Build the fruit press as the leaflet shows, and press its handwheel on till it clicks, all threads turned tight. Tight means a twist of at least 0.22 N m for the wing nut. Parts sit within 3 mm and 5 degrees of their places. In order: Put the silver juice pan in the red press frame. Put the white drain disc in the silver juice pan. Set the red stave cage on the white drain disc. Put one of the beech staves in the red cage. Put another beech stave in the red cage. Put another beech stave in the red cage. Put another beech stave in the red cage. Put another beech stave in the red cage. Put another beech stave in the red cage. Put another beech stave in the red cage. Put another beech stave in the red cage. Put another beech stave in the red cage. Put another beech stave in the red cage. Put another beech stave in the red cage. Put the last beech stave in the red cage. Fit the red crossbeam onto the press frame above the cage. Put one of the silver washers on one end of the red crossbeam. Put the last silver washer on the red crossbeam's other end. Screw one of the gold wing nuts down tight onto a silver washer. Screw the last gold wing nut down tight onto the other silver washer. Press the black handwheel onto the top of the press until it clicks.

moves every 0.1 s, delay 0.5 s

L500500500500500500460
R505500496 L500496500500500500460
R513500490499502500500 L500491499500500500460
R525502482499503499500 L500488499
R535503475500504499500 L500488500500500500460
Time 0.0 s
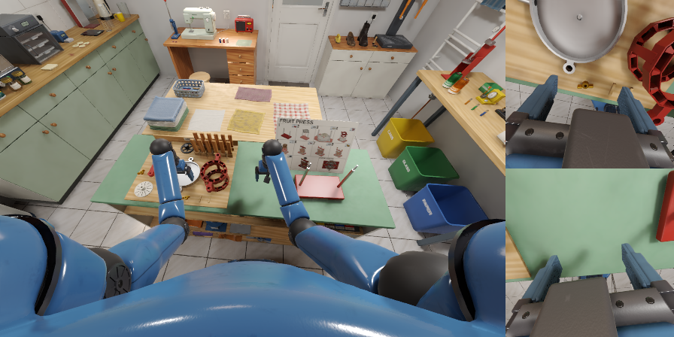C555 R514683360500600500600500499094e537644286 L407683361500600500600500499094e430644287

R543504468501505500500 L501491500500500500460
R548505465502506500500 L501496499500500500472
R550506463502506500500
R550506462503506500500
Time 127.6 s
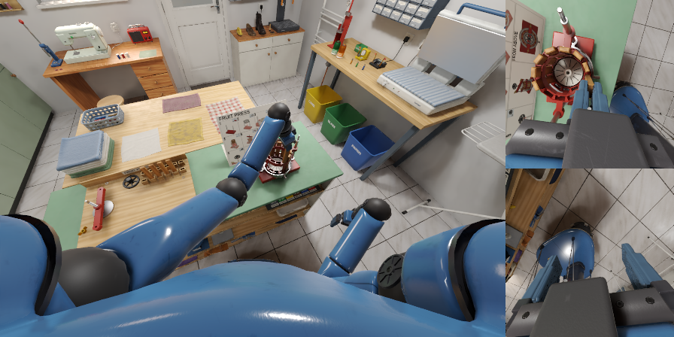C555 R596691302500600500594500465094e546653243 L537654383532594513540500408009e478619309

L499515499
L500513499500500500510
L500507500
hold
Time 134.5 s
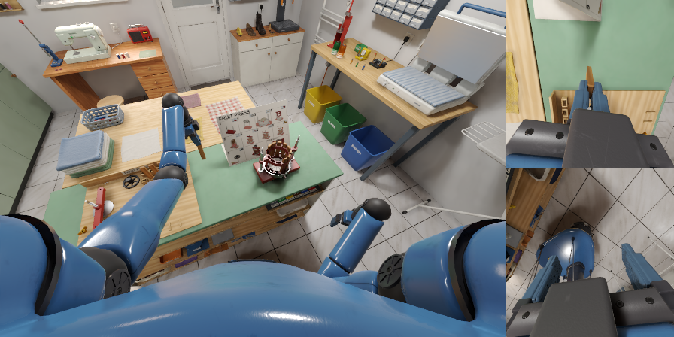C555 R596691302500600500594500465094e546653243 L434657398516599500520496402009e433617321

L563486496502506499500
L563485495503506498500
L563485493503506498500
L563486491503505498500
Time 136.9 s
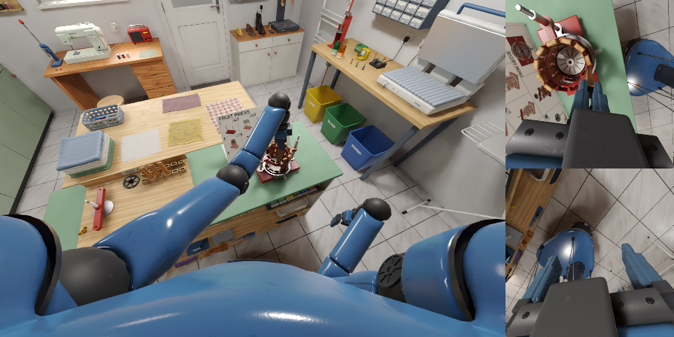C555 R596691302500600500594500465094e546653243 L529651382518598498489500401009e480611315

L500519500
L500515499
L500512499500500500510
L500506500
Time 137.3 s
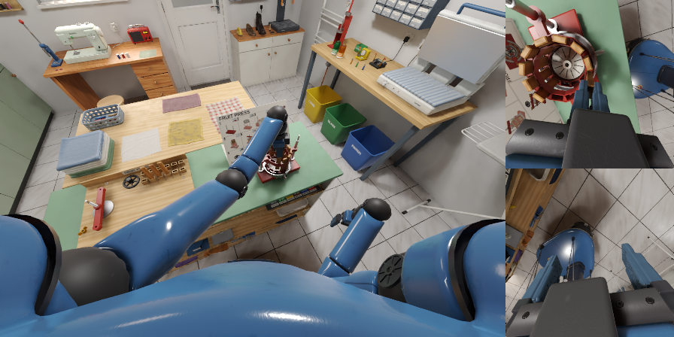C555 R596691302500600500594500465094e546653243 L529665382518598498489500401009e479613314

hold
hold
hold
hold
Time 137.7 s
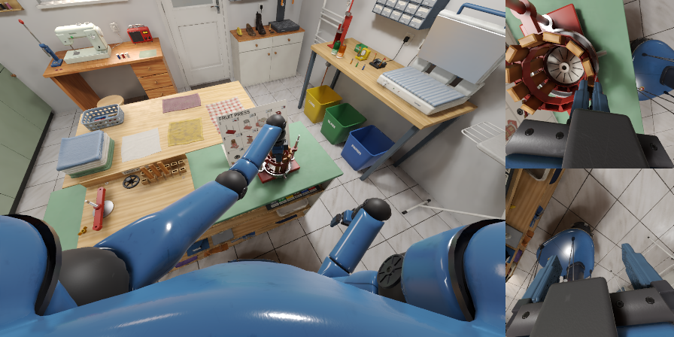C555 R596691302500600500594500465094e546653243 L529673382518598498489500401009e479614314

hold
hold
hold
hold
hold
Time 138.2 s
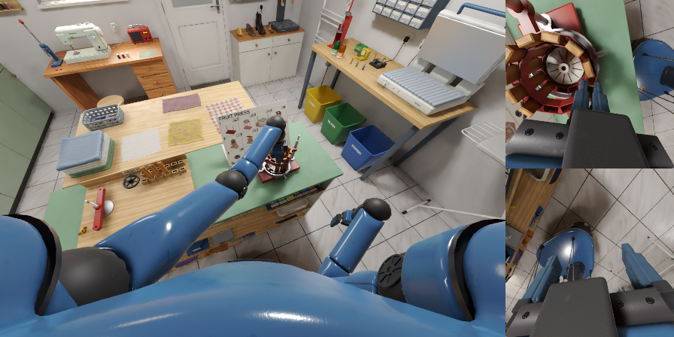C555 R596691302500600500594500465094e546653243 L529673382518598498489500401011e479614314

hold
hold
hold
hold
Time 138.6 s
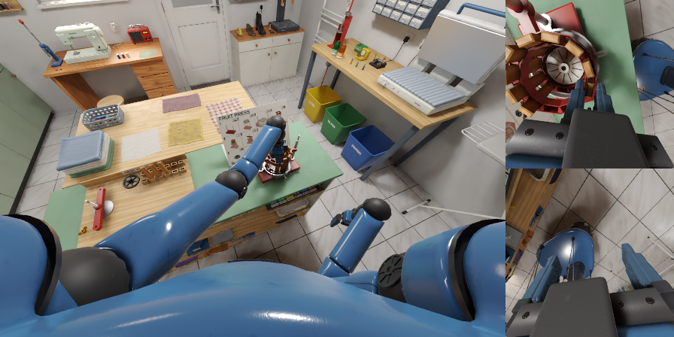C555 R596691302500600500594500465094e546653243 L529673382518598498489500401019e479614314

hold
hold
hold
L500491500
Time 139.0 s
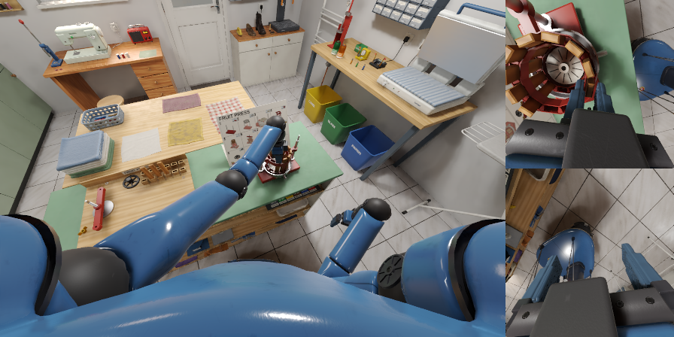C555 R596691302500600500594500465094e546653243 L529673382518598498489500401019e479614314

L499481500
L496477504500496500500
L490478510500490499500
L481478520500482497500
L472479527500474496500
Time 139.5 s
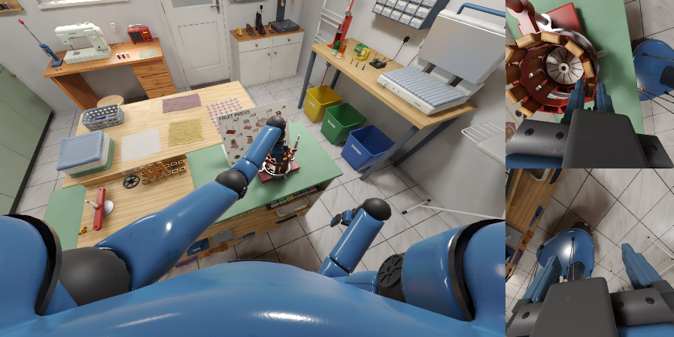C555 R596691302500600500594500465094e546653243 L529672382518598498489500401019e479614314

L460482531500467497500
L450486529499462499503
L442492520496461502500
L438498509493462505504
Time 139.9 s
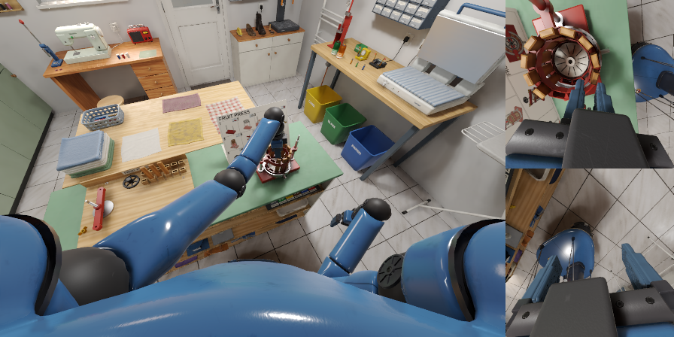C555 R596691302500600500594500465094e545653244 L524662387520598501505500400019e476613316

L436503501492462506500
L436505497491461506500
L436506496492461506500
L436505496493461505500
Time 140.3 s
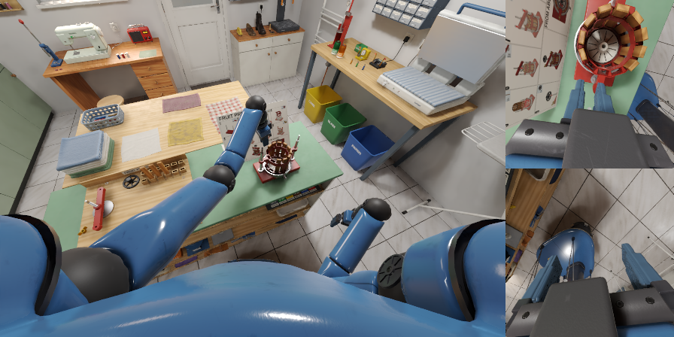C555 R596691302500600500594500465094e546653243 L504656398518598509556498417019e467614319

L437506494494461505500
L437506494495461505504
L437506493496461505500
L438506493497461505505
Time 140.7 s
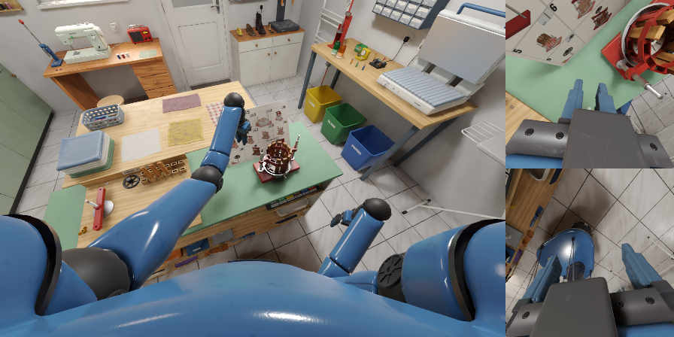C555 R596691302500600500594500465094e546653243 L475658398505600504593497463023e456617320

L439506492499461505500
L439506491500461505500
L438505490500461505500
L438505489501461506500
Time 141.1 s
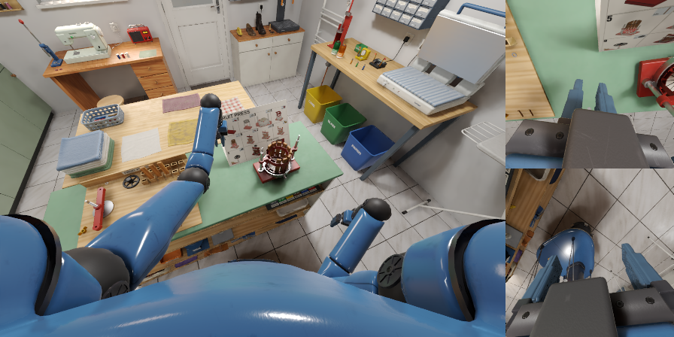C555 R596691302500600500594500465094e546653243 L451660396499600498599501514023e448619320

L439505488503461506500
L439505487504461506500
L440505487504461506500
L443507487504461507500
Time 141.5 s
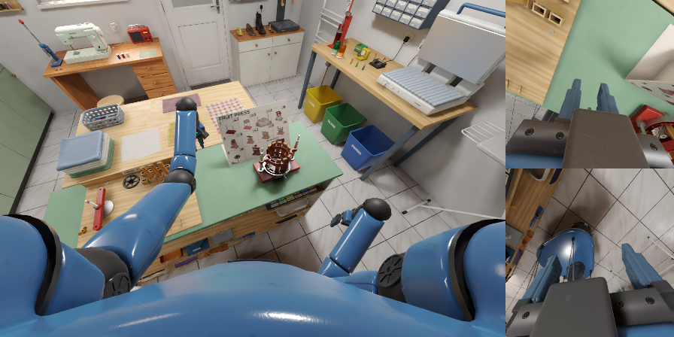C555 R596691302500600500594500465094e546653243 L420663392494600493568509573028e433620318

L449511488505464507500
L457515490505468506500
L471520493504478504500
L484524496503488503500
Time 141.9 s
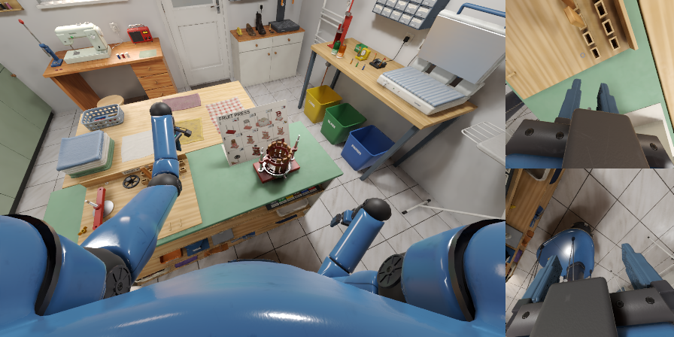C555 R596691302500600500594500465094e546653243 L393666387489599493514508599028e422621315

L494523498501495501500
L500518500
L501510501
hold
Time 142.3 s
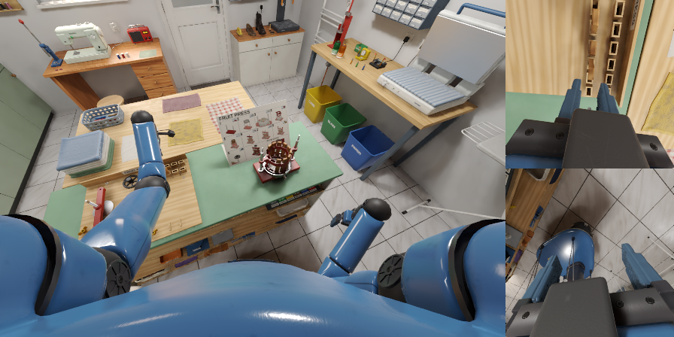C555 R596691302500600500594500465094e546653243 L375672382485599493467501595028e415621313

L500499500
hold
L500499499500500500472
hold
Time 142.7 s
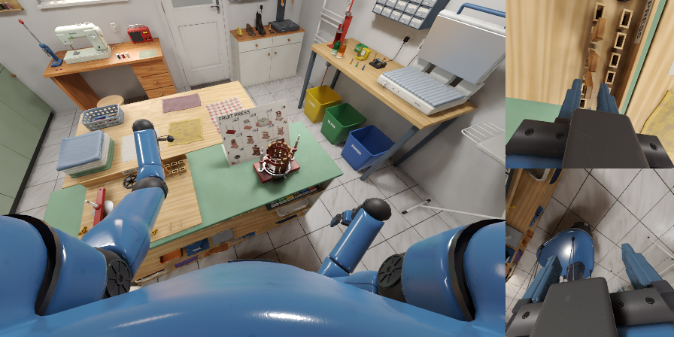C555 R596691302500600500594500465094e546653243 L373680382484599493463500593028e414621312

L500500500
hold
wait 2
L500498500
L500489500
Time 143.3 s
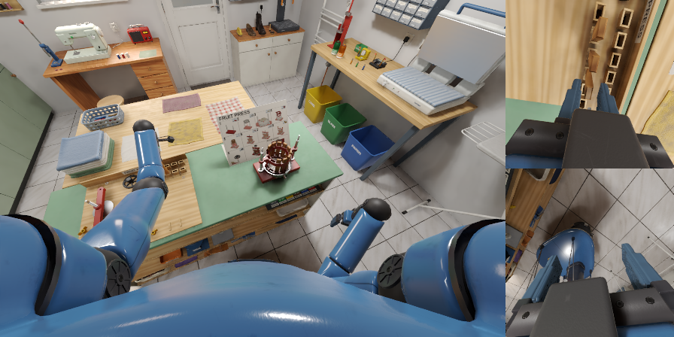C555 R596691302500600500594500465094e546653243 L373680382484599494463500593028e414621312

L501478500
L503471500
L508468502500501500500
L519472505499504500500
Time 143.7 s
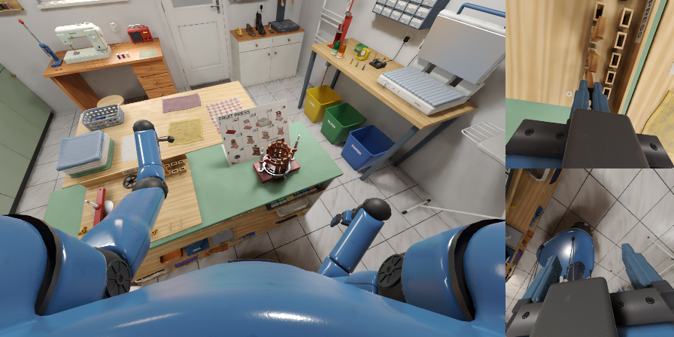C555 R596691302500600500594500465094e546653243 L373680382484599494463500593009e414621312

L531478509498506500500
L545484514498508500500
L556487518498510500500
L562490518499511500500
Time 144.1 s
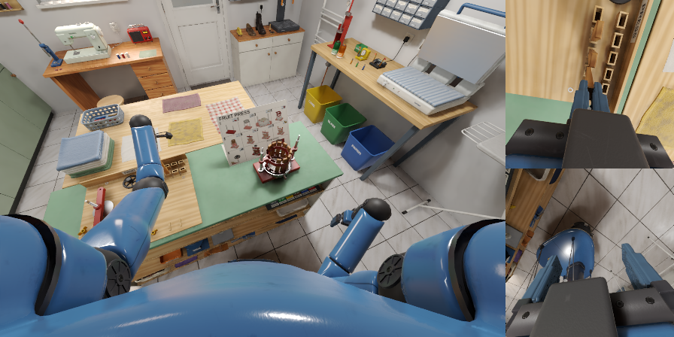C555 R596691302500600500594500465094e546653243 L374672382484599494463500593009e414621312

L563491517499512499500
L563492515499512499500
L563491513500512499500
L564491511500512499500
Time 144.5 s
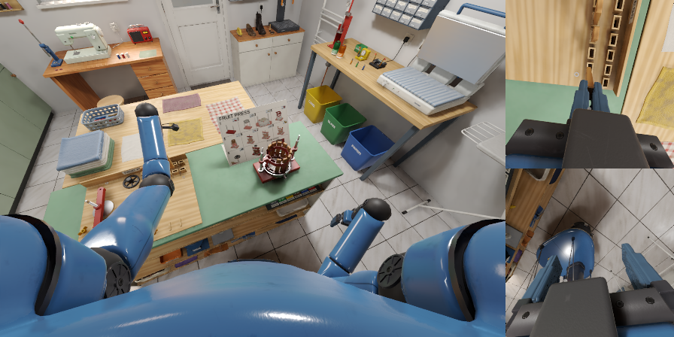C555 R596691302500600500594500465094e546653243 L390661387483598493473502596009e424620317

L564490509500512500500
L564490507500512500500
L564490505501512499500
L564488503502512499500
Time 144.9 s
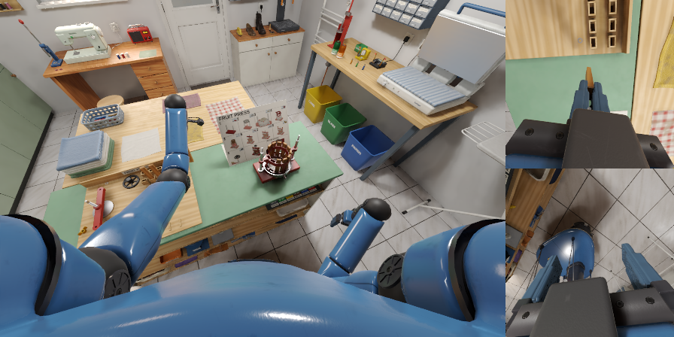C555 R596691302500600500594500465094e546653243 L418658394482598495491503600009e437618320

L564488502502512499500
L564488500502513499500
L565487498503513499500
L564487496504512499500
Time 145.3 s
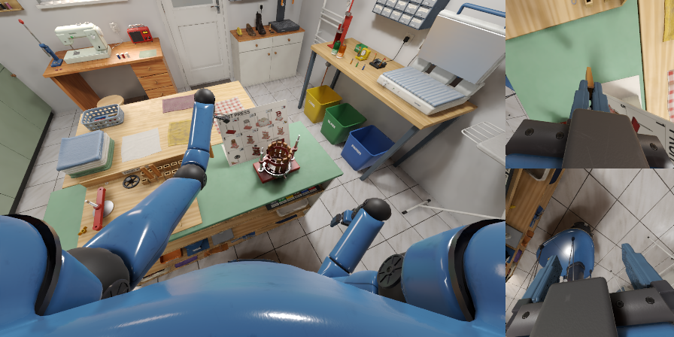C555 R596691302500600500594500465094e546653243 L446653398482598498510503599009e451615322

L564488494504512499500
L564488490504512499500
L562491485503512499500
L554496480500512500500
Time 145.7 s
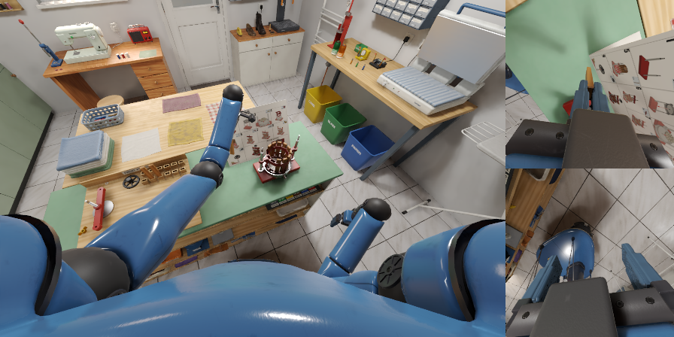C555 R596691302500600500594500465094e546653243 L475648399483598505529500596009e465612321

L545502476497511502500
L531505480496508502500
L519505486496505501500
L509503493497503500500
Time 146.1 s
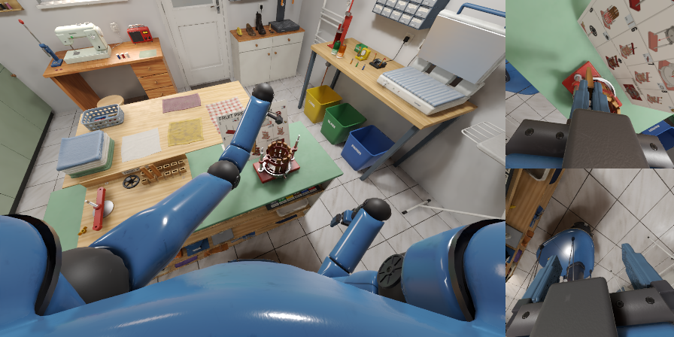C555 R596691302500600500594500465094e546653243 L503643395486598514546494589009e478608318

hold
hold
hold
L500506499500500499500
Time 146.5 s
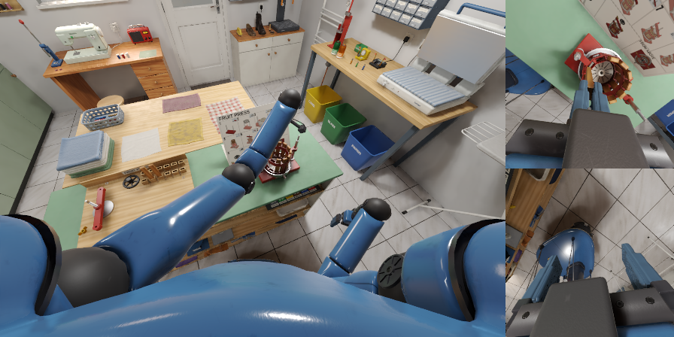C555 R596691302500600500594500465094e545653244 L520644386485598512558499581009e486606315

L501513499500501498500
L501517500
L500519500
L501527499500500499500
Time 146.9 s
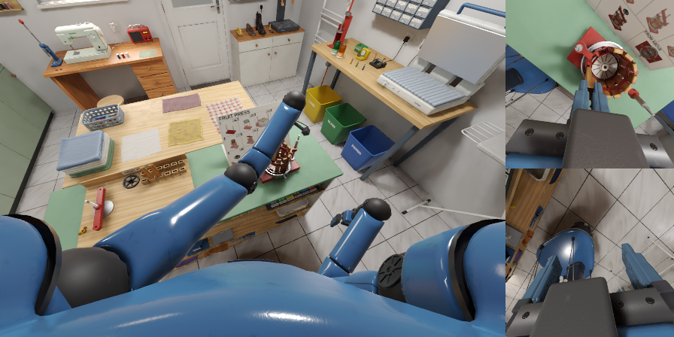C555 R596691302500600500594500465094e546653243 L522645385486598510560500580009e487606315

L501532500
L501534500
L501532499
L501526499
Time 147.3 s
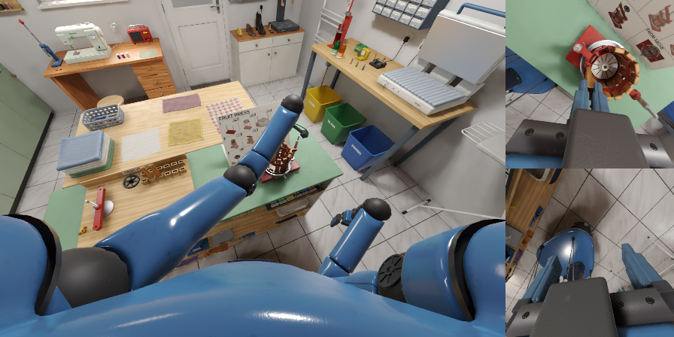C555 R596691302500600500594500465094e546653243 L522650385487599511560499580009e486608314

L501520499
L501516499
L501513499500500500510
L501507499
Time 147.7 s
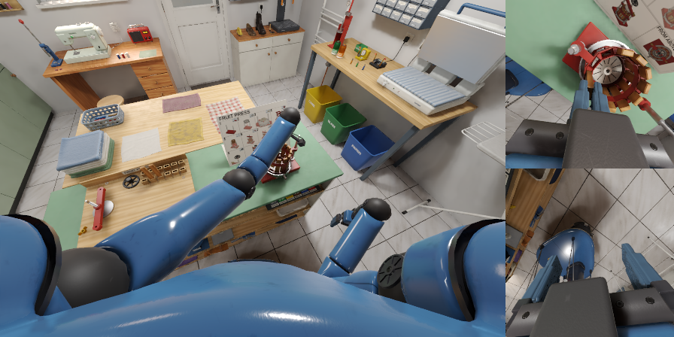C555 R596691302500600500594500465094e546653243 L522664385487599511560499580009e485611312

hold
hold
hold
hold
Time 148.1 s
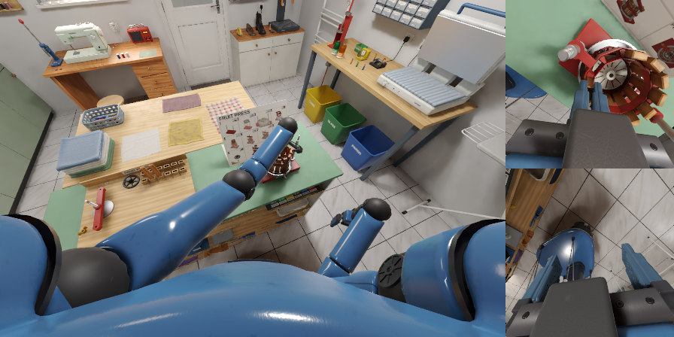C555 R596691302500600500594500465094e546653243 L522673385487599511560499580009e485611312

hold
hold
hold
hold
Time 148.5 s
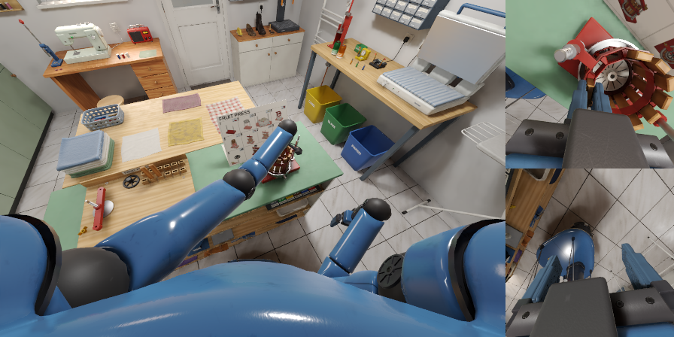C555 R596691302500600500594500465094e546653243 L522674385487599511560499580019e485610313

hold
hold
L500499500
hold
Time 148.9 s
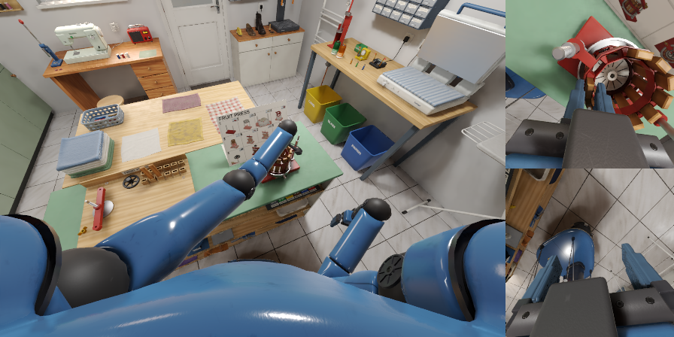C555 R596691302500600500594500465094e546653243 L522674385487599511560499580019e485611313

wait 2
L499490500
L499480501
L498475505501499499500
L494474511502499498500
L485473521504497498500
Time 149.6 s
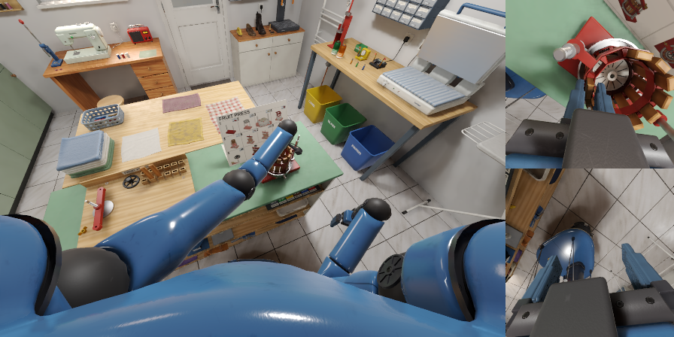C555 R596691302500600500594500465094e546653243 L522674385487599511560499580019e485611313

L475474528506495498500
L460480526504493500500
L446487520500492502503
L439494511497490503500
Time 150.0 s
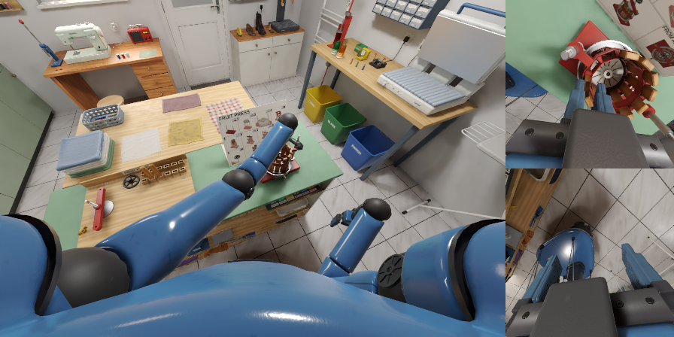C555 R596691302500600500594500465094e546653243 L521664387489599513560497580019e484610313

L436500502495489504504
L434504497494488505500
L435504496494488505500
L436506495494488504500
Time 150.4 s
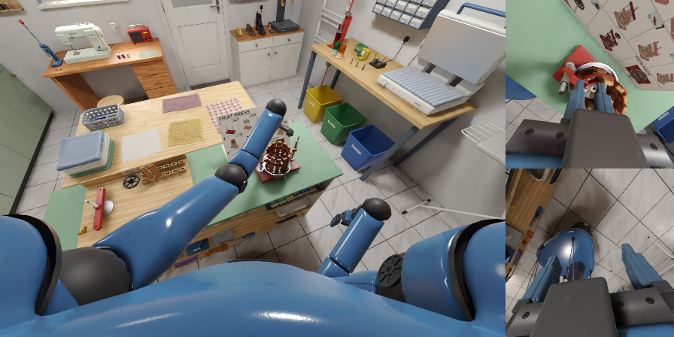C555 R596691302500600500594500465094e546653243 L504655398487598516551492585019e476610318

L437506495495488503500
L436506495497488503500
L436506494497488503504
L437506492497488503500
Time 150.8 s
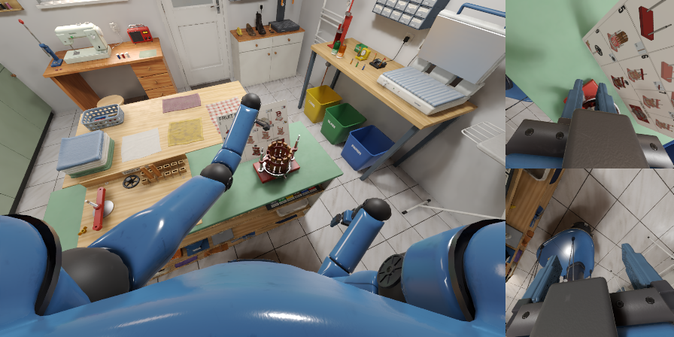C555 R596691302500600500594500465094e546653243 L476656398479598505536502593023e464614320

L437506491498488503505
L437506491500488503500
L438506490500488503500
L438505488500488503500
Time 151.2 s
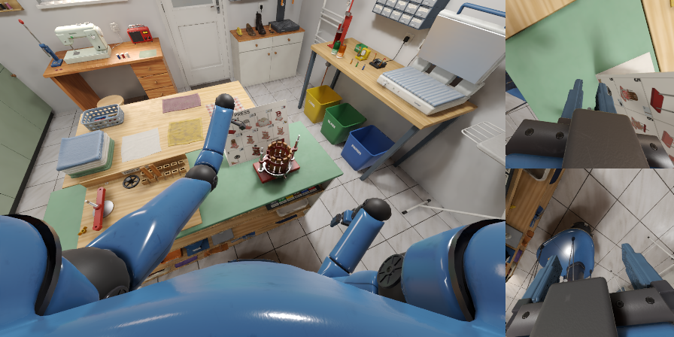C555 R596691302500600500594500465094e546653243 L448659396475597495518509598023e451617321

L437505487501488503500
L438505486502488503500
L439505485502488503500
L438506484503489503500
